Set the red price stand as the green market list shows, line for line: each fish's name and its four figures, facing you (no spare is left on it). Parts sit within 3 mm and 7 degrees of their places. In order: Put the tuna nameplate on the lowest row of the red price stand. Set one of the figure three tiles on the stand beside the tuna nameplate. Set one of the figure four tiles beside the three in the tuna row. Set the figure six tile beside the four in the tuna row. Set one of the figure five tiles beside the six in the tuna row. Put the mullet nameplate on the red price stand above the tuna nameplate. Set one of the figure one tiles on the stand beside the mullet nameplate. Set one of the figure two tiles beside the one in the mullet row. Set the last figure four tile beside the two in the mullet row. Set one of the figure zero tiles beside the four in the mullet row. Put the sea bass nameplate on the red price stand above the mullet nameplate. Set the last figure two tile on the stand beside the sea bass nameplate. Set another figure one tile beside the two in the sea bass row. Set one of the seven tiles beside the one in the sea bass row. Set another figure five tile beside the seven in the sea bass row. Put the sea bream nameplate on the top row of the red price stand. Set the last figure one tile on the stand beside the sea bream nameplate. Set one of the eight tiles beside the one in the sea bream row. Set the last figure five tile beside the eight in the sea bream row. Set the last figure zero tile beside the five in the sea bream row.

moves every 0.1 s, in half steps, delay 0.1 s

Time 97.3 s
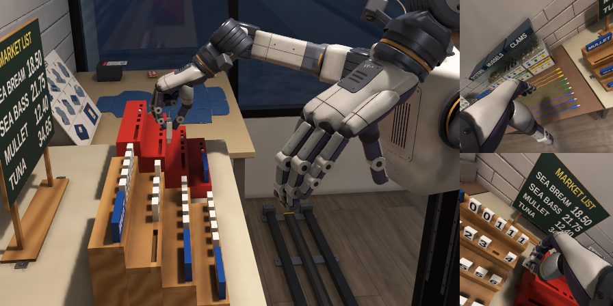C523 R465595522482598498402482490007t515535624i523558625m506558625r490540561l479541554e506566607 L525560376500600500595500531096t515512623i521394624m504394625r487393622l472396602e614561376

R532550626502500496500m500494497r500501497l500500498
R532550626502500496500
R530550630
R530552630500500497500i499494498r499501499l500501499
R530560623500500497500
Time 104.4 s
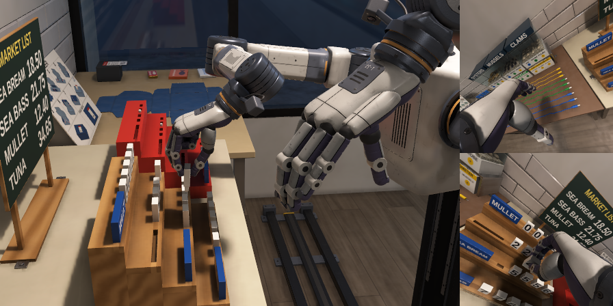C523 R477601481481598498402481491007t515535624i524558625m506557625r490541561l479540555e496567563 L526560376500600500595500531096t515512623i521394624m504394625r487393622l472396602e614561376

R500508640r500500497l500500498
R502512639500500497500
R504512638502500496500
R502512639502500496500r500501498l500501498
R502510639
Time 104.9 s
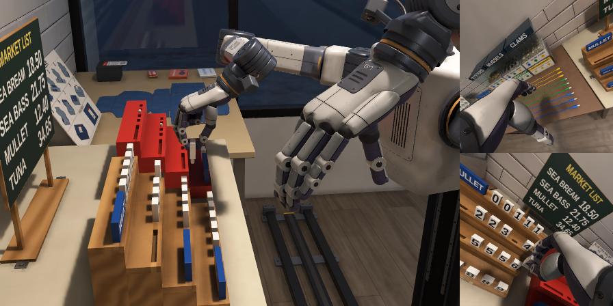C523 R477603516483599498402483491007t515535624i524558625m506557625r490541558l479540553e502569599 L525560376500600500595500531096t515512623i521394624m504394625r487393622l472396602e614561376

R502510636500500497500
R504510638502500496500r499501499l500501499
R502510639
R502510639500500497500
R502512639
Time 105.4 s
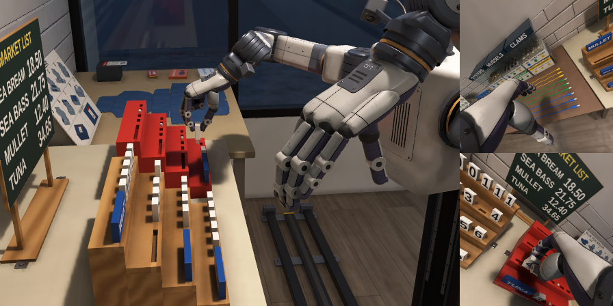C523 R478606552485599499402485490007t515535624i524558625m506557625r490542556l478541551e527574632 L525560376500600500595500531096t515512623i521394624m504394625r487393622l472396602e614561376

R502516636
R502524632502500499500
R503550613
R502576589e593506520 Le500500500
R500586550
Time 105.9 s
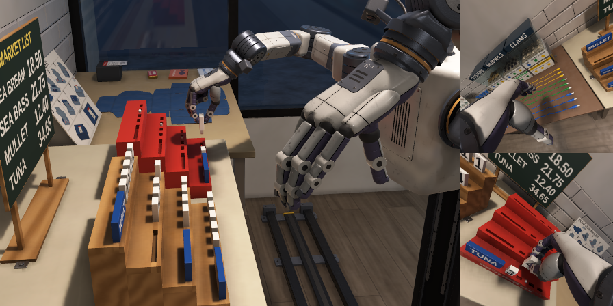C523 R479614584487599499401487490007t515535624i524558625m506557625r490542556l478542551e562576649 L526560376500600500595500531096t515512623i521394624m504394625r487393622l472396602e614561376

R499582518
R498564501500500500500
R499542498
R502520499
hold
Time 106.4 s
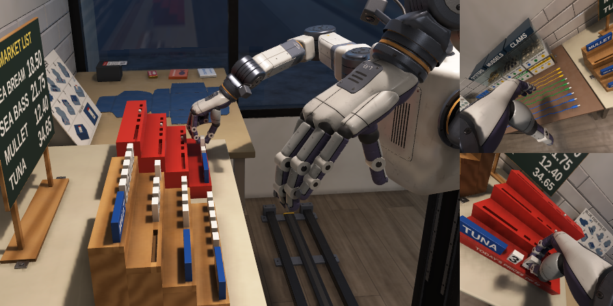C523 R479631588487599499401487490007t515535624i524558625m506557625r490542556l478542551e568576651 L525560376500600500595500531096t515512623i521394624m504394625r487393622l472396602e614561376

hold
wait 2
R500500500497498500500
R500504500497496500500
R501508502
R501510502
